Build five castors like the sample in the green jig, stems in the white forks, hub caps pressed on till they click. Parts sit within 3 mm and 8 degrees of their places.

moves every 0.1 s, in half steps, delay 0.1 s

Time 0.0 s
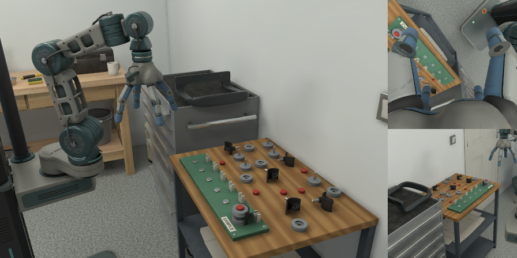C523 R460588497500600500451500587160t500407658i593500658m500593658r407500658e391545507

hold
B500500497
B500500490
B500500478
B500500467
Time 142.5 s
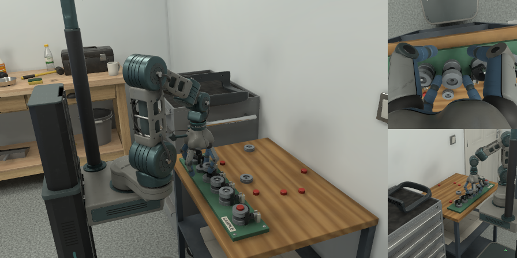C523 R500657533501600501555498583077t500448658i552500657m500544658r456500658e463553483

R500510500
R500512500
R500512500500500498500
R500512500
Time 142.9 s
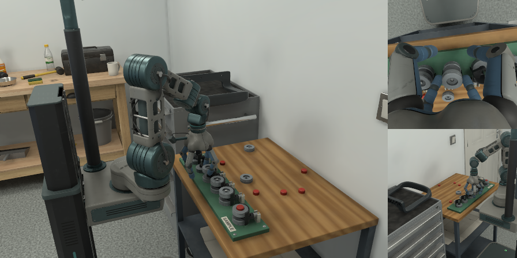C523 R499660533501600501555498583077t500448658i552500657m500544658r456500658e463554484

R500512500
R500510500
hold
hold
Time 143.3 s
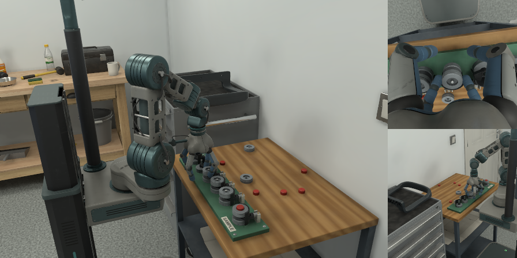C523 R499662533502600502555497583077t500448658i552500657m500544658r456500658e464554485

Rm500509500r492500500
R500502500m500512500r488500500
Rm500512500r488500500
Rm500509500r491500500
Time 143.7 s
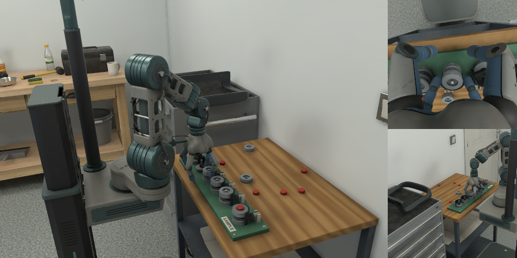C523 R499662533502600502555497583084t500448658i552500657m500551658r449500658e464554485

Rm500500499r499500500
Rm500497500r503500500
Rm500495500r504500500
Rm500497500
hold
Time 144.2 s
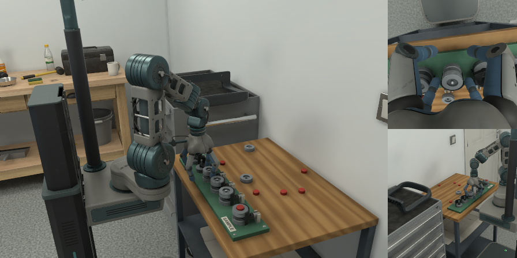C523 R499662533502600502555497583087t500448658i552500657m500554658r446500658e464554485

hold
R500482500
R502464502
R510460514
R521468530
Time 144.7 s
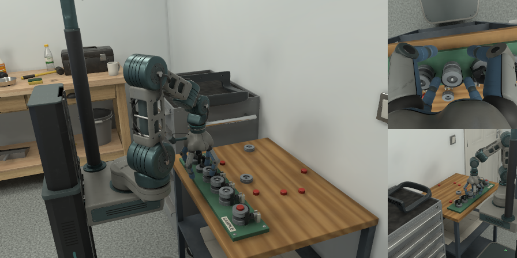C523 R500658533502600502555497583084t500448658i552500657m500552658r448500658e463553483

R539478557
R553488575
R561500587500500502500
R562506589
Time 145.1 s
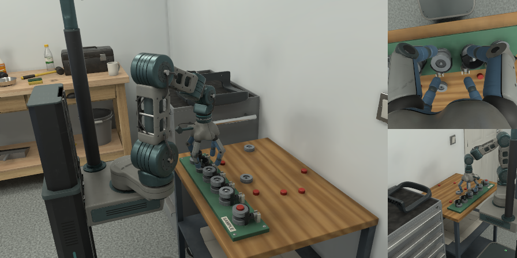C523 R507653543502600502555498583084t500448658i552500657m500552658r448500658e469554491

R564508590500500500500
R564510592
R562512591
R562512591500500498500
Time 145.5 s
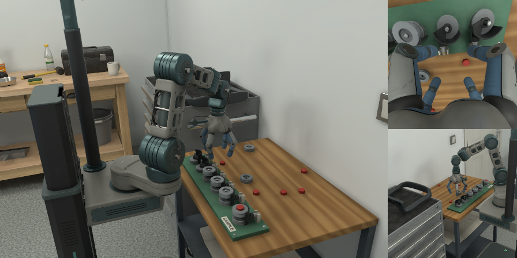C523 R520655562500600501556499583084t500448658i552500657m500552658r448500658e483557509

R562510589e554536582
R564512590500500500500e554542580
R564514590e554544582
R562516591e550544581
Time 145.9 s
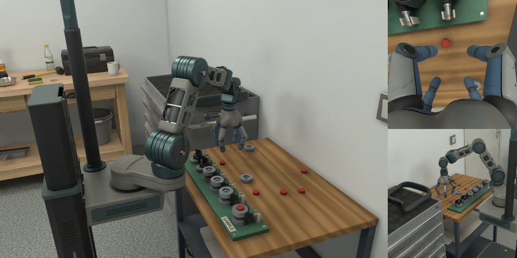C523 R534657581500600500556500583084t500448658i552500657m500552658r448500658e495565527

R559518587500500498500
R553522575
R540526555
R523524532
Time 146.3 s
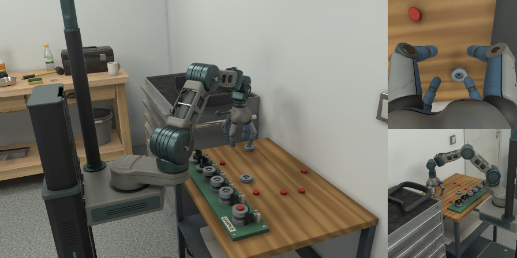C523 R545660597499600499556501583084t500448658i552500657m500552658r448500658e506575544

R510514514
hold
hold
hold
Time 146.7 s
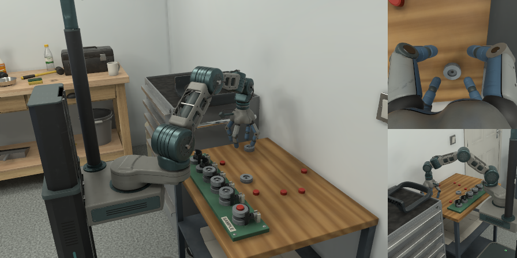C523 R549665604500600500556500583084t500448658i552500657m500552658r448500658e508578549

hold
R500510500
R500522500
R500532500
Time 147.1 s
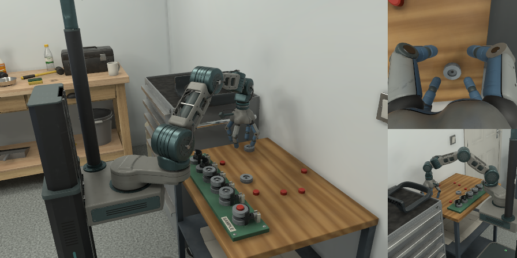C523 R549665603500600500556500583084t500448658i552500657m500552658r448500658e508578548

R500534500
R500530500
R500524498
R500514498
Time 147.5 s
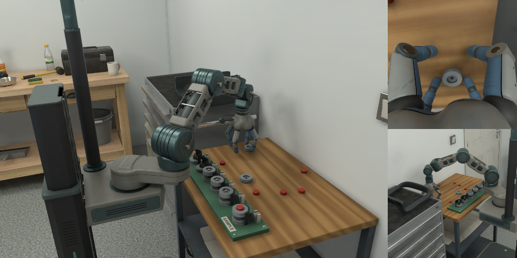C523 R549672604500600500556500583084t500448658i552500657m500552658r448500658e509580550

hold
hold
Rm500491500r509500500
hold
hold
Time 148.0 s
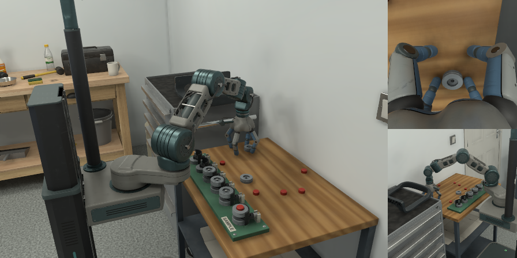C523 R549674603500600500556500583084t500448658i552500657m500552658r448500658e509581550

Rr504500500
Rm500495499r506500499
Rm500493499r508500499
Rm500491498r510500498
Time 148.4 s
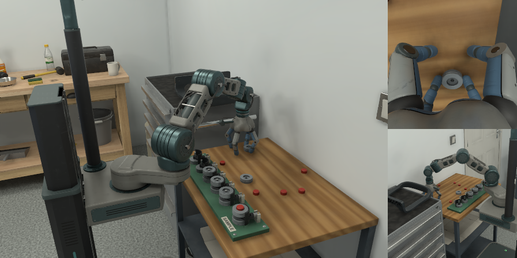C523 R549674603500600500556500583078t500448658i552500657m500545658r455500658e509581550

Rm500490498r511500497
Rm500489497r511500497
Rm500487497
hold
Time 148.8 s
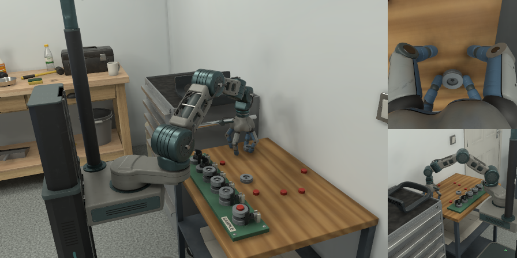C523 R549674603500600500556500583077t500448658i552500657m500545658r457500658e509581550

hold
R498480500
R494460497
R482440485
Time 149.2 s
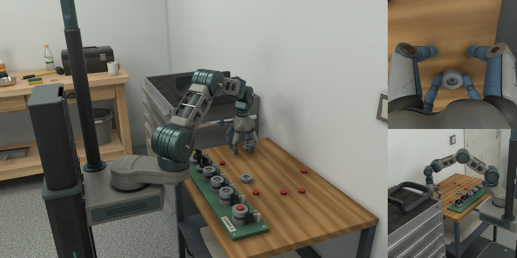C523 R549672603500600500556500583077t500448658i552500657m500544658r456500658e509580550

R468430471
R449436451
R433452436
R424468429e446460420
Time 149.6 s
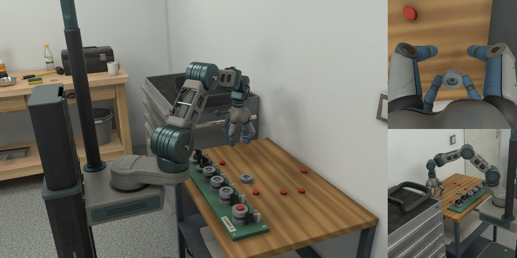C523 R545660599501600501556499583077t500448658i552500657m500544658r456500658e503571541

R421478426
R419488426
R417492426500500502500
R417494426
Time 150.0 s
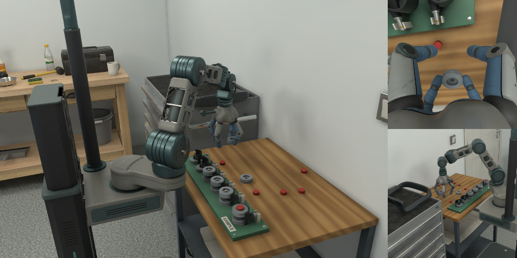C523 R529654584501600501556499583077t500448658i552500657m500544658r456500658e491563525

R419492424
R419494426
R419498426
R422502429500500500500
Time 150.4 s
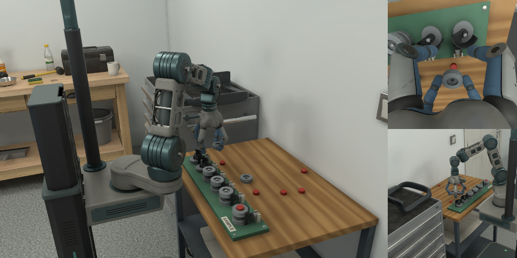C523 R511653569501600501556498583077t500448658i552500657m500544658r456500658e479556508

R432506434
R449514453
R468518471
R486514488
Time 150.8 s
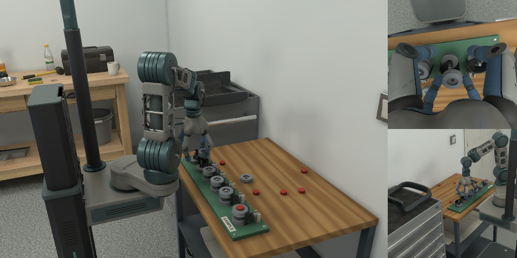C523 R495654554502600502556497583077t500448658i552500657m500544658r456500658e470554494

hold
hold
hold
R500502500
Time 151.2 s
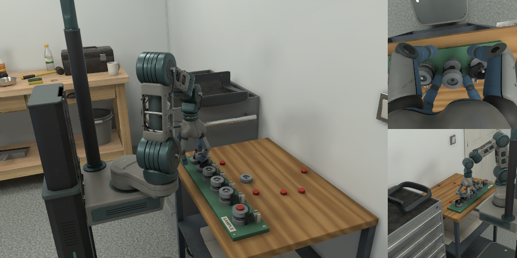C523 R493656552501600501556498583077t500448658i552500657m500544658r456500658e470554494

R500506500
R500510500500500498500
R500510500
R498510500
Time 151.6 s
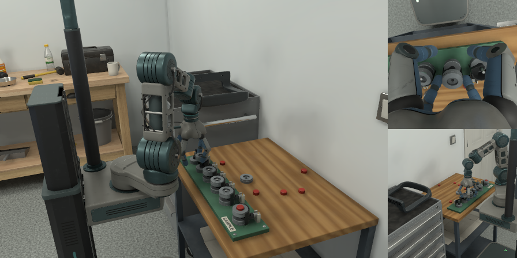C523 R493656552501600501556498583077t500448658i552500657m500544658r456500658e470554494

R498512500
R500512500
R500512500
R500510500
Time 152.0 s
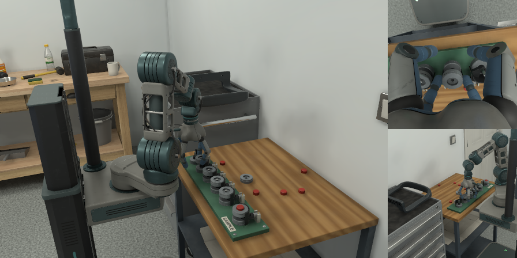C523 R493659552502600501556498583077t500448658i552500657m500544658r456500658e470554495

R500510500
R500512500
R500510500
R500506500
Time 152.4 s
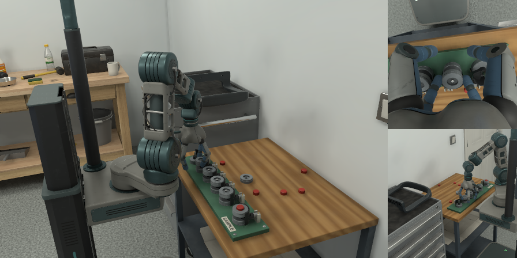C523 R493662552502600501556498583077t500448658i552500657m500544658r456500658e471554497

hold
hold
Rm500509500r491500500
Rm500512500r488500500
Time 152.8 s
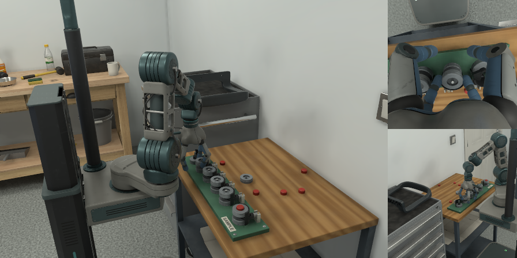C523 R493662552502600501556498583077t500448658i552500657m500544658r456500657e471554497

Rm500512500r488500500
hold
Rm500500499r499500500
Rm500497500r503500500
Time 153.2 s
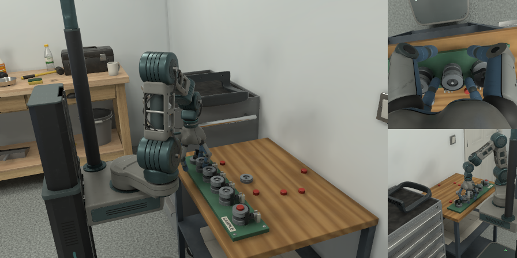C523 R493663552502600501556498583088t500448658i552500657m500555658r445500657e471554497

Rm500496500r504500500
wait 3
R500480500
R504460501500502500500
R523454498500512500500
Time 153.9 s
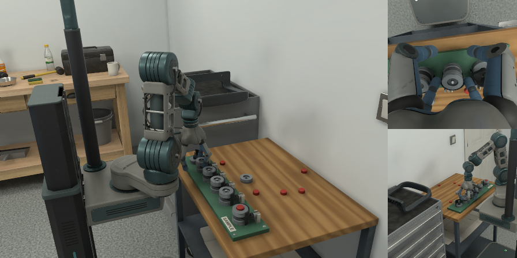C523 R493661552502600501556498583084t500448658i552500657m500552657r448500657e471554496

R543462495500524500500
R568478491500544502500
R585494488500560502500
R593508489500572502500
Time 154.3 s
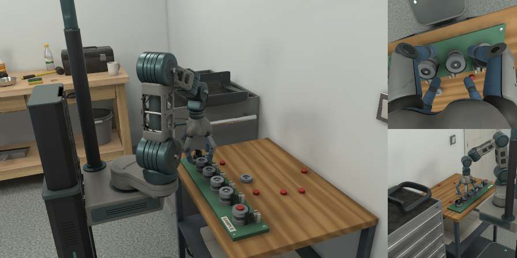C523 R501653551502600501570498572084t500448658i552500657m500552657r448500657e471554494

R593514489500576500500
R591518488500576500500
R591522487500574500500e548522526
R589528488500568500500
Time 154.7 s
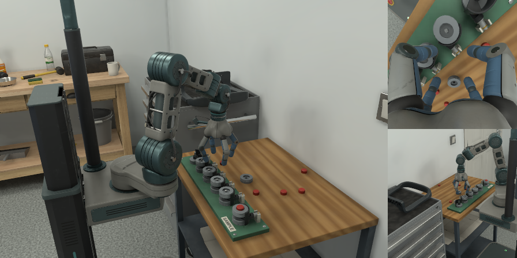C523 R519655549501600501595499532084t500448658i552500657m500552657r448500657e479556501

R583532487500558500500
R562532494500538500500
R539530496500520498500
R516518499500508498500
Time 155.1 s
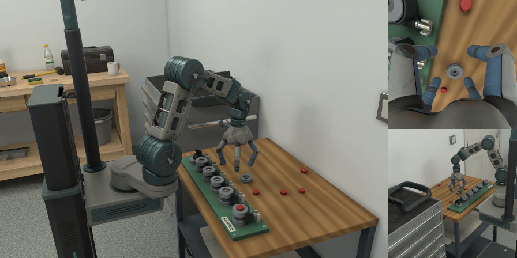C523 R538662546499600500599501484084t500448658i552500657m500552657r448500657e490561506

hold
hold
R498500500
hold
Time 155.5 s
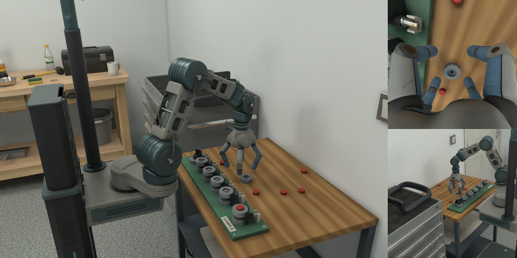C523 R540664546500600500598500480084t500448658i552500657m500552657r448500657e492562507

R500506500
R498516500
R498528500
R500532500
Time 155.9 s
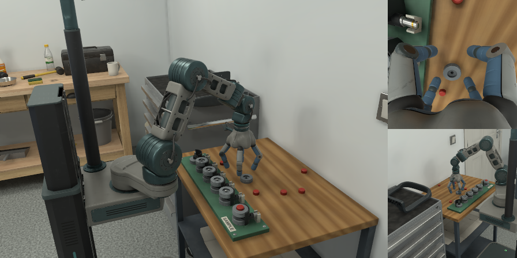C523 R540666546500600500598500480084t500448658i552500657m500552657r448500657e492562507

R500532500
R500528500
R498520500
hold
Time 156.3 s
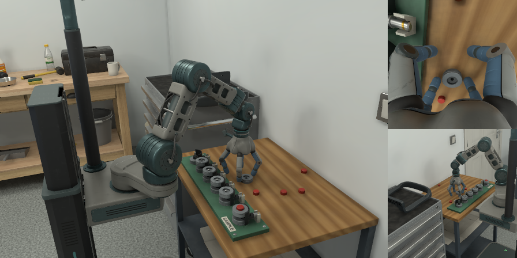C523 R540672546500600500598500480084t500448658i552500657m500552657r448500657e495564509

hold
hold
Rm500492500r509500500
hold
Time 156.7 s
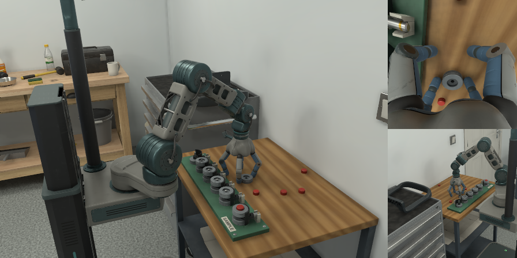C523 R540674546500600500598500480084t500448658i552500657m500551657r448500657e495564510

hold
Rm500496500r504500500
Rm500494500r505500500
Rm500491499r507500499
Rm500489499r509500499
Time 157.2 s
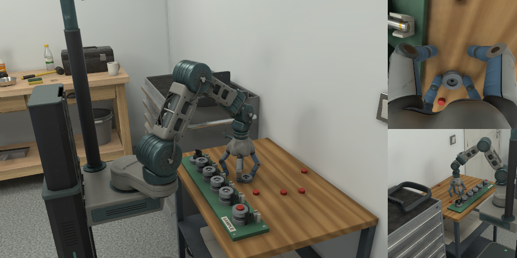C523 R540673546500600500598500480078t500448658i552500657m500545658r455500658e495564510

Rm500489498r510500498
Rm500488497r511500497
Rm500489497r512500497
hold
hold
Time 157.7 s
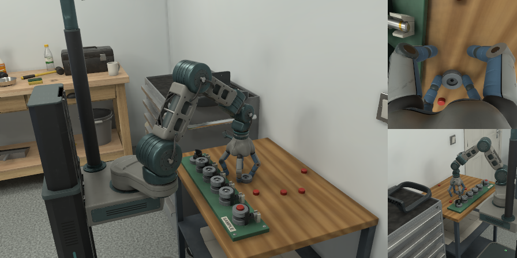C523 R540673546500600500598500480076t500448658i552500657m500543658r456500658e495564510

R500480500
R495460503
R480438509500492500500
R463430518498482500500
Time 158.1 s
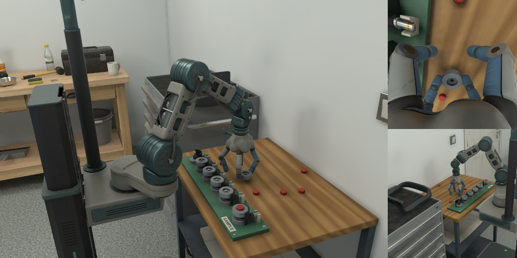C523 R539669546500600500598500480076t500448658i552500657m500543658r456500658e493563508

R441436529498466500500
R423452538500454500500
R414466541500444502500
R412478540500440502500
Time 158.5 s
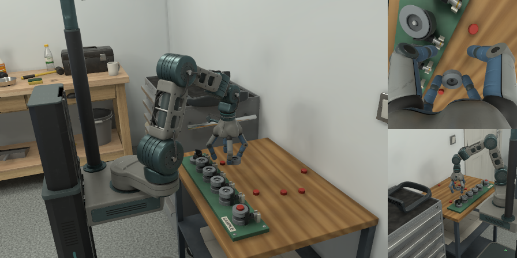C523 R526656553501600500600499508076t500448658i552500657m500543658r456500658e484558505

R414486541498436502500
R414492541500436502500
R414494543500436502500
R412496540500438502500
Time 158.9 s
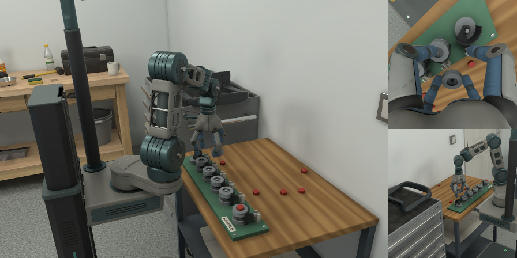C523 R507653561500600500585500552076t500448658i552500657m500543658r456500658e478555504

R414500541500444502500
R421506538500454502500e489504518
R443512529500468500500
R463516516500482500500
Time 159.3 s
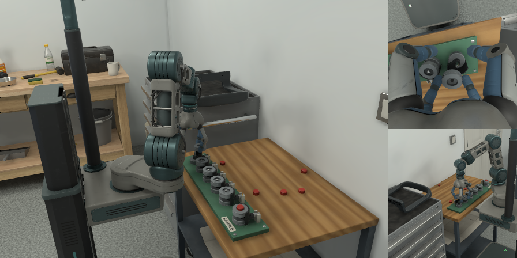C523 R490653570500600499560501580076t500448658i552500657m500543658r456500658e475555507

R483512507
R495504503502498502500
R500500500
hold
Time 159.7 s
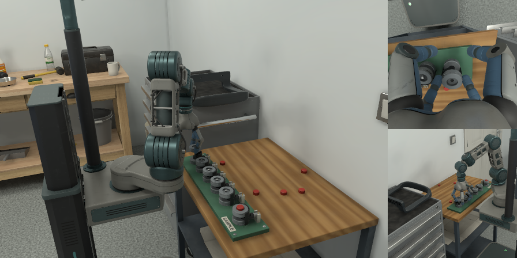C523 R487655571500600500555500583076t500448658i552500657m500543658r456500658e475556509

hold
R500502498
R498506498501500496500
R498510498
R498510500
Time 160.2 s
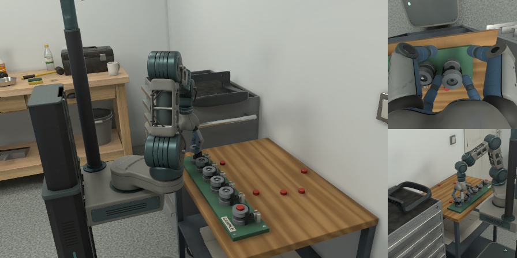C523 R487656571500600500555500583076t500448658i552500657m500543658r456500658e475556509

R500510500
R500512500
R500512500
R500512500
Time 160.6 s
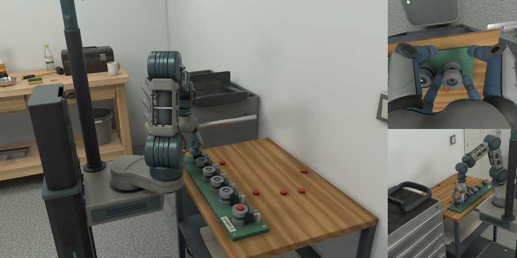C523 R487658571501600500555499583076t500448658i552500657m500543658r456500658e475556510

R500512500
R500512500
R500510500
R500508500
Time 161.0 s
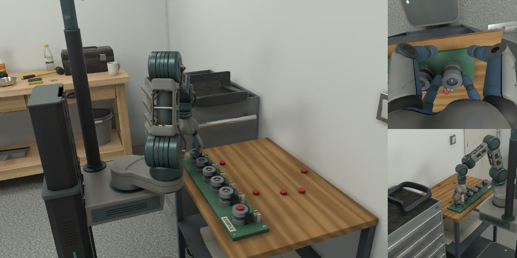C523 R487661571501600500555499583076t500448658i552500657m500543658r456500658e475556512

hold
hold
Rm500506500r493500500
Rm500512500r488500500
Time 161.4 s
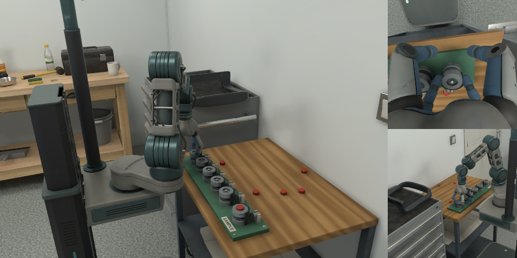C523 R487662571501600500555499583076t500448658i552500657m500543658r456500658e475556512

Rm500512500r488500500
Rm500510500r490500500
Rm500501500r499500500
Rm500498500r503500500
